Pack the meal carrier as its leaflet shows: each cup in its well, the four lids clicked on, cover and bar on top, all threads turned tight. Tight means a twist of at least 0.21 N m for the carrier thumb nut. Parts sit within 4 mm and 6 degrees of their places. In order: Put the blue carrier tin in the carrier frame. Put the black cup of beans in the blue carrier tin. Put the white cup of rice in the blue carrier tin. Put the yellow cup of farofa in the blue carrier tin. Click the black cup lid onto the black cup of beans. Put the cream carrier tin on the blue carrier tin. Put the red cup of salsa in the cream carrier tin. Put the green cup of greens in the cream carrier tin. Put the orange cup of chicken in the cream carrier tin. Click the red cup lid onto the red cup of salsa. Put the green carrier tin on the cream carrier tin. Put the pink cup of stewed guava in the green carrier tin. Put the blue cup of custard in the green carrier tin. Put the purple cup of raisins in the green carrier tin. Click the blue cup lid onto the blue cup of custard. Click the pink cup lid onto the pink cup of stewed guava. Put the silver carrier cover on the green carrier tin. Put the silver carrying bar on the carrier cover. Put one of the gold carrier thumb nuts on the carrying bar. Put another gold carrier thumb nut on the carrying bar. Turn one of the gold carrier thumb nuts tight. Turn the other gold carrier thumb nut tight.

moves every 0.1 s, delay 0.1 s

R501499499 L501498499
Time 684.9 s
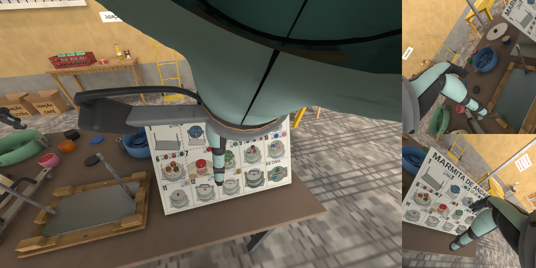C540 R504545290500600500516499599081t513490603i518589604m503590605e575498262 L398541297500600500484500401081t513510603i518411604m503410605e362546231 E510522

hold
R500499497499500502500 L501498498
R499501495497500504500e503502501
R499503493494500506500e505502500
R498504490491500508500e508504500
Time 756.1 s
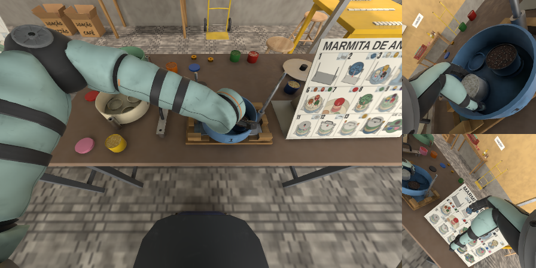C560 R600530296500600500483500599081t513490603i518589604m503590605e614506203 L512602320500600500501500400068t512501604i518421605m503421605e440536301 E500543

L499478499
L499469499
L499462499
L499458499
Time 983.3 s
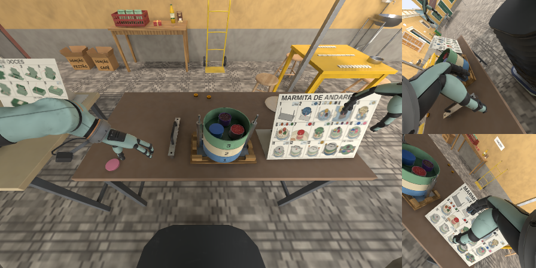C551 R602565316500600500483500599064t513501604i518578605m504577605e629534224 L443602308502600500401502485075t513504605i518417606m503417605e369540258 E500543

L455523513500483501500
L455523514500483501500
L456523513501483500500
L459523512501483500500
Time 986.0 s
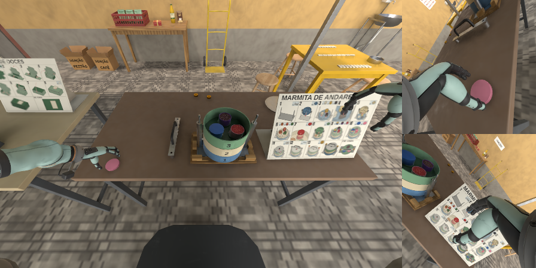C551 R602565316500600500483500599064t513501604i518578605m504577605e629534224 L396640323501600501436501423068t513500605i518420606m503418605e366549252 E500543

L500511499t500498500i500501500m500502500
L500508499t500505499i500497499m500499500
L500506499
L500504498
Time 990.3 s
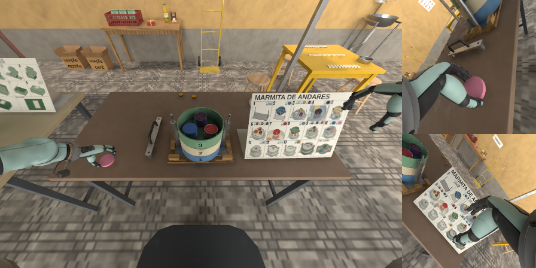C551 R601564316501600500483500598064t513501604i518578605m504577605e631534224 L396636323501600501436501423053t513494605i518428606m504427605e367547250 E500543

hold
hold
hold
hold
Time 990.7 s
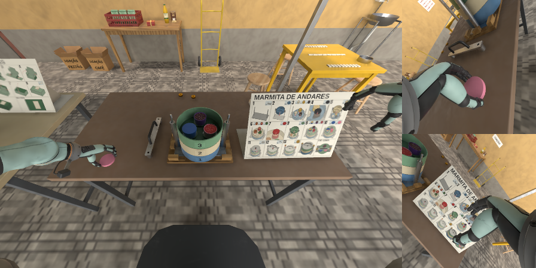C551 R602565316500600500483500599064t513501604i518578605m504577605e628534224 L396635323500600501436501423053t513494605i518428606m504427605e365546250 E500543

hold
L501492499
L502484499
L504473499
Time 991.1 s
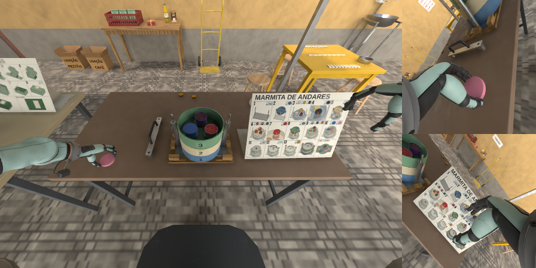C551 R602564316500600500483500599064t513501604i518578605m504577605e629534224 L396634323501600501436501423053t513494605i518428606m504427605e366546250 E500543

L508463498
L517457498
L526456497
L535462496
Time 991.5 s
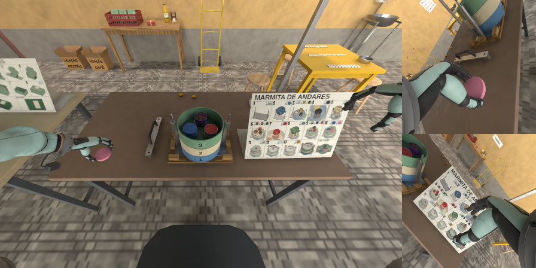C551 R602564316500600500483500599064t513501604i518578605m504577605e629534224 L400619322501600501436501423053t513494605i518428606m504427605e366538245 E500543

L542469496
L547476496
L549482495
L551487495
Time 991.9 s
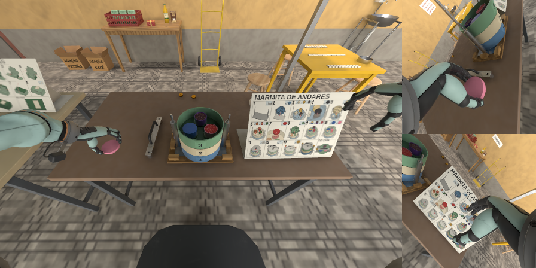C551 R602565316500600500483500599064t513501604i518578605m504577605e629534224 L418606321500600501436501423053t513494605i518428606m504427605e366535246 E500543

L552491495
L552491496
L552491497e512510540
L552491500
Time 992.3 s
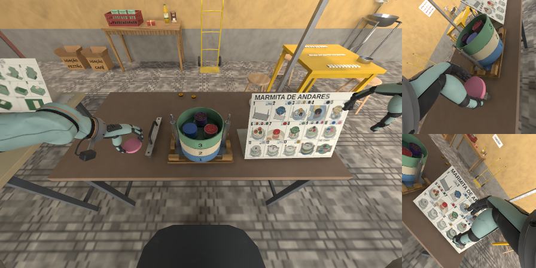C551 R602565316500600500483500599064t513501604i518578605m504577605e629534224 L441601319500600501436501423053t513494605i518428606m504427605e368540258 E500543

L552490502
L551489506
L550489509
L549489512
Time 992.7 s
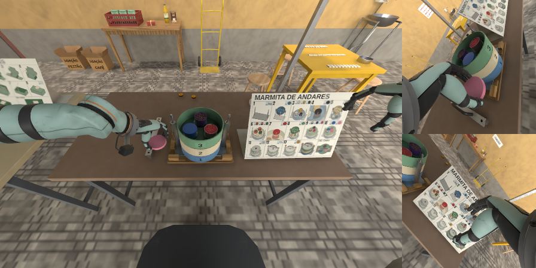C551 R602565316500600500483500599064t513501604i518578605m504577605e629534224 L464597321500600501436501423053t513494605i518428606m504427605e379544279 E500543

L548489516
L546489520
L545489523
L544492525
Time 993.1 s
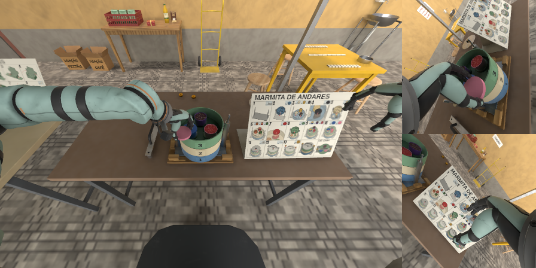C551 R602565316500600500483500599064t513501604i518578605m504577605e629534224 L485593328500600500436500423053t513494605i518428606m504427605e397545296 E500543

L542496525
L536505522
L527514517
L514516509
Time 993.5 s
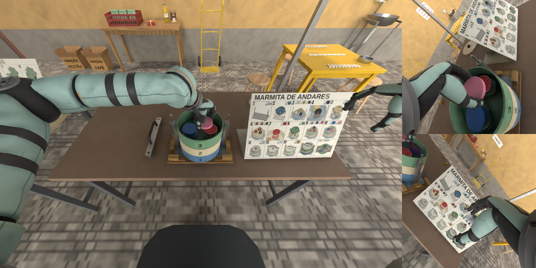C551 R602565315500600500483500599064t513501604i518578605m504577605e629534224 L504592339500600500436500423053t513494605i518428606m504427605e415546306 E500543

L503513503
L498507500
hold
hold
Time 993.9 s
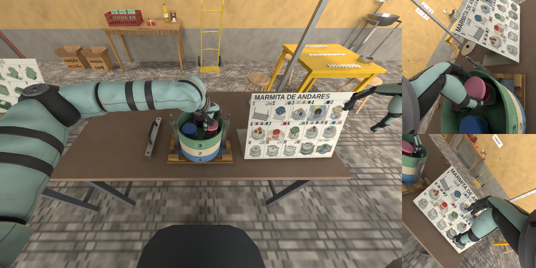C551 R601565315500600500483500599064t513501604i518578605m504577605e629534224 L508598341500600501436501423053t513494605i518428606m504427605e420551307 E500543

L499499499
hold
hold
L498499499
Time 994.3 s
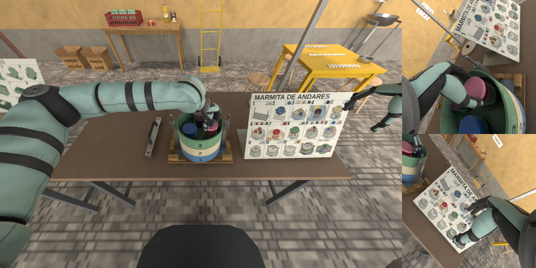C551 R601565315500600500483500599064t513501604i518578605m504577605e629534224 L508599341501600501436501423053t513494605i518428606m504427605e419551307 E500543

hold
L498498499
hold
hold
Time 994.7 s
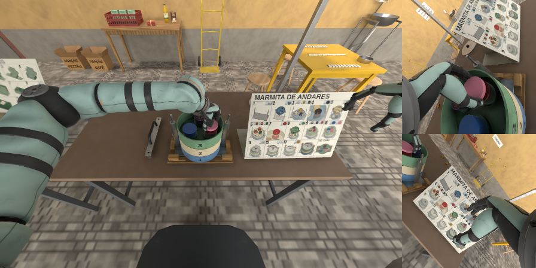C551 R601565315500600500483500599064t513501604i518578605m504577605e629534224 L508599341501600501436501423053t513494605i518428606m504427605e419551307 E500543

hold
L500503499
L501506499
L500507499
L500508498
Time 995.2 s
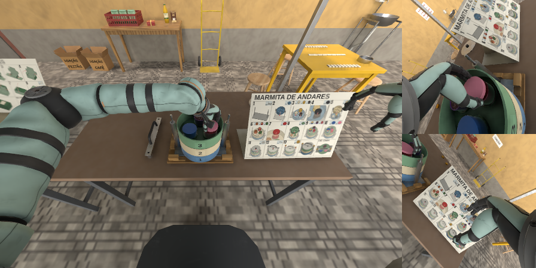C551 R601565315500600500483500599064t513501604i518578605m504577605e629534224 L508600341501600501436501423053t513494605i518428606m504427605e420552307 E500543

L499507498
L499505499
L499502499
L499501499
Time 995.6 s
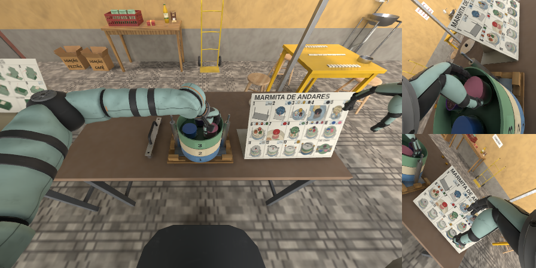C551 R601565315500600500483500599064t513501604i518578605m504577605e629534224 L508604341501600501436501423053t513494605i518428606m504427605e420554307 E500543

hold
hold
L499499499
hold
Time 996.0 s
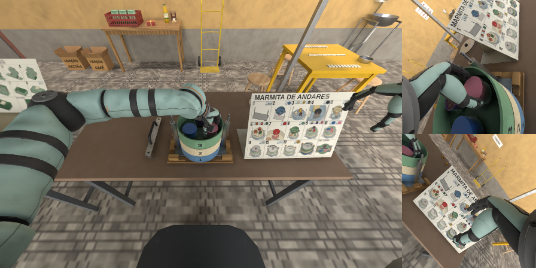C551 R602565316500600500483500599064t513501604i518578605m504577605e629534224 L508604342501600501436501423053t513494605i518428606m504427605e420554307 E500543

L499499499
hold
Lt501489499i499507500m500504500
Lt500495500i499503500m500502500
Lt500501500i500499500m500499500
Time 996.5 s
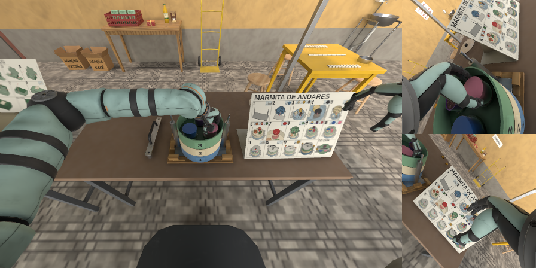C551 R601565316500600500483500599064t513501604i518578605m504577605e629534224 L508604341501600501436501423053t513494605i518428606m504427605e420554307 E500543

Lt500501500m500499500
Lt500502500i500498500m500498500
Lt500502500i500498500m500498500
Lt500503500i500497500m500497500
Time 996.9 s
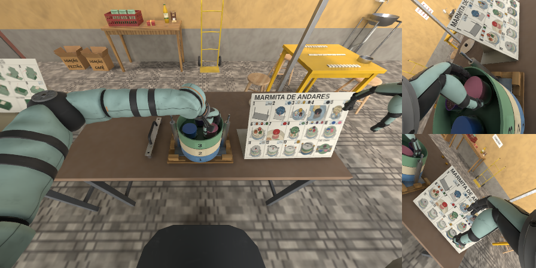C551 R601565315500600500483500599064t513501604i518578605m504577605e629534224 L508604341501600501436501423057t512496604i518427606m504426605e420554307 E500543

hold
hold
L499496499
L499493499
L499491499
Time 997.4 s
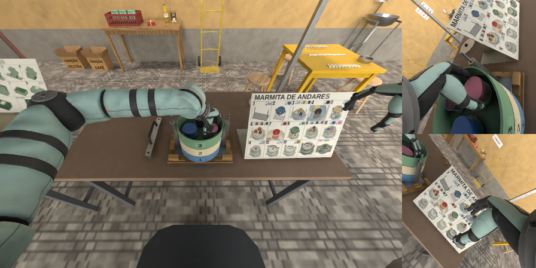C551 R601565315500600500483500599064t513501604i518578605m504577605e629534224 L508603341501600501436501423062t512498604i518424606m504423605e420554307 E500543

L499490499
L499492499
hold
hold
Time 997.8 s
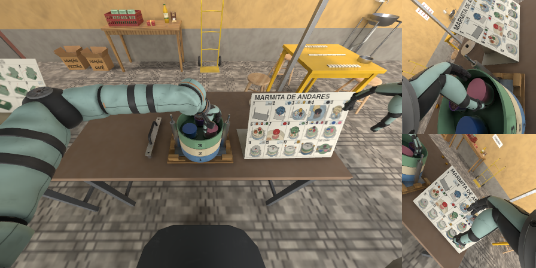C551 R601565315500600500483500599064t513501604i518578605m504577605e629534224 L508600341501600501436501423062t512498604i518424606m504423605e420552307 E500543

L497497500t500498500m500502500
L495495500t500492500i499506500m500507500
L496496500t500488500i499511500m500512500
Lt500488500m500512500
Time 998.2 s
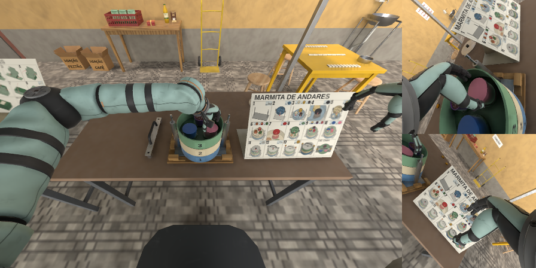C551 R601565315500600500483500599064t513501604i518578605m504577605e629534224 L507599342501600501436501423059t512496604i518425606m504425605e419552307 E500543

Lt500496500m500505500
Lt500497500i500505500m500504500
Lt500501500i500501500m500501500
Lt501493499i500506499m500503499
Lt500499500i500501500m500501500
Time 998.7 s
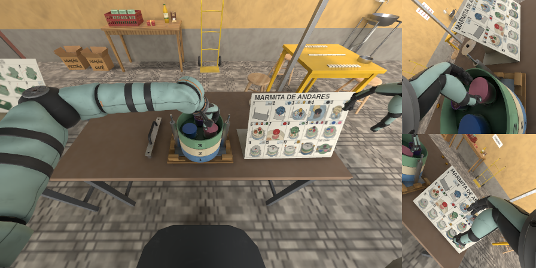C551 R601565315500600500483500599064t513501604i518578605m504577605e629534224 L507599342501600501436501423034t513484604i517438605m504437605e419551307 E500543

Lt500495499i500505499m500502499
L499501499t500501500i500499500m500500501
L499504499
L499504499
L499503499
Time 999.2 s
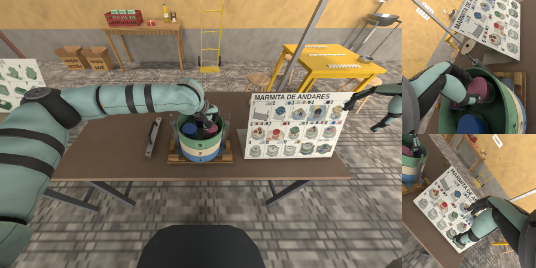C551 R601565315500600500483500599064t513501604i518578605m504577605e629534224 L507601342501600501436501423033t513484604i517438605m504437606e419552307 E500543

L500502499
L501501500
L502501500
L502501500m500500499
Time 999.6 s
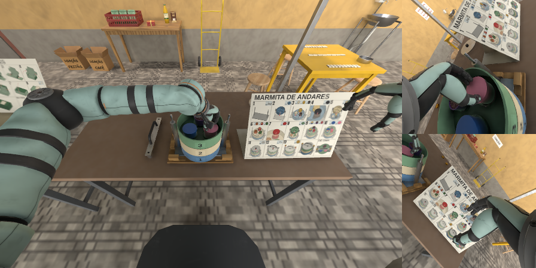C551 R602565316500600500483500599064t513501604i518578605m504577605e629534224 L508601342500600501436501423035t512485604i517438605m504438606e420553307 E500543

L502501500t501498500
L502501500t501496501
L500500500t502497500
L498499499t502492500i500503500m500502500
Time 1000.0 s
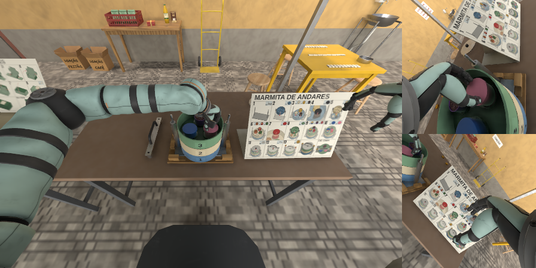C551 R602565316500600500483500599064t513501604i518578605m504577605e629534224 L509601343500600500436501423038t511488605i517438605m504438605e421553308 E500543

L497501498t502487498i500507499m500503500
L497502498t502487498i500507499m500504500
L497505498t501499500i500497500m500498500
L498506499
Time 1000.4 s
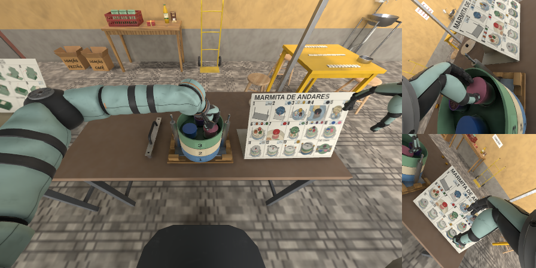C551 R602565316500600500483500599064t513501604i518578605m504577605e629534224 L508601342500600501436501423025t512480604i517444604m504441605e420553308 E500543

L499508500t501505501
Lt500505501
Lt501505501
L498509499t501506501
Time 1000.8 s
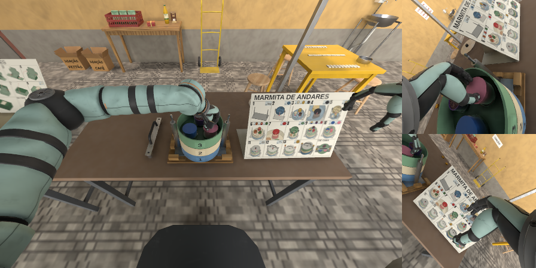C551 R602565316500600500483500599064t513501604i518578605m504577605e629534225 L508601343500600500436501423031t512481604i517438605m504437605e420553308 E500543

Lt501506502
Li501499501
Lt501507502
hold
L498508499t501508501
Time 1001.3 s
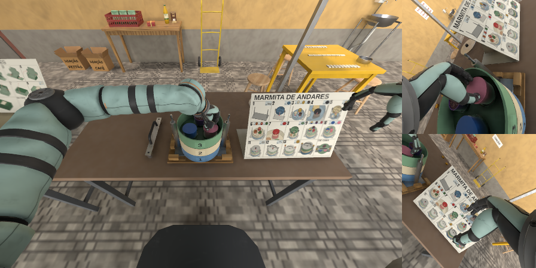C551 R602565316500600500483500599064t513501604i518578605m504577605e629534225 L508601343500600500436500423031t513481604i518437606m504437605e420553308 E500543

L498505499t501509502
L498501499t500509501
L499498499t500509501
L499493499t500499499i500500499
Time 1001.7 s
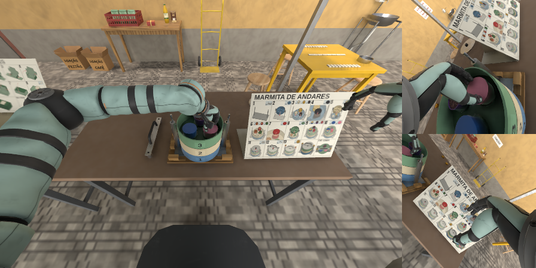C551 R601565316500600500483500599064t513501604i518578605m504577605e629534224 L508602342500600500436500423039t513488605i518437606m504437605e420553307 E500543

L499492498t500495499
L499493498
hold
hold
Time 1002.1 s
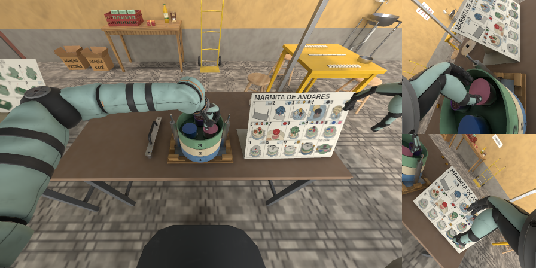C551 R601565315500600500483500599064t513501604i518578605m504577605e629534224 L508599342501600501436501423035t513485605i518437605m504437605e419552307 E500543

hold
L499501499
L499503498
L499504498
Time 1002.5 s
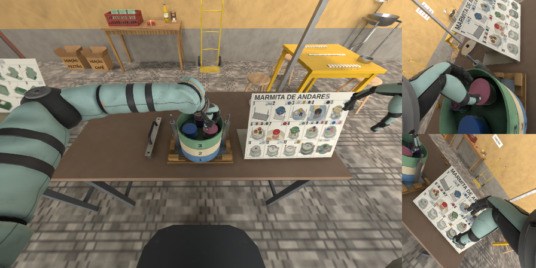C551 R601565315500600500483500599064t513501604i518578605m504577605e629534224 L508600342501600501436501423035t513485604i518437605m504437605e419552307 E500543

L499504499
L500502499
L501500499
L502499498
